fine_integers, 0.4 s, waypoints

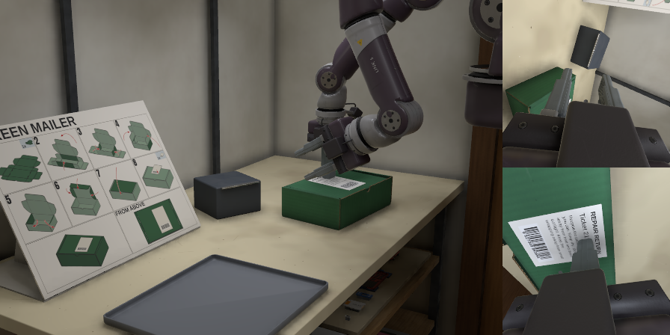R 515 -11 83, 1 -2 -100, 100 2 1, 0. L 427 200 159, 87 2 -50, 50 0 87, 40. Base. Camera -277 1191 455, 63 -74 -24, -76 -65 0
51519,-1098,8254,21771,22319,-134,0,42664,19991,15885,15784,15995,9302,4013,0,0,0

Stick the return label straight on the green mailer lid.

51455,926,8635,21771,22316,-198,0,42740,19997,15857,15797,16000,9300,4013,-4,4,2
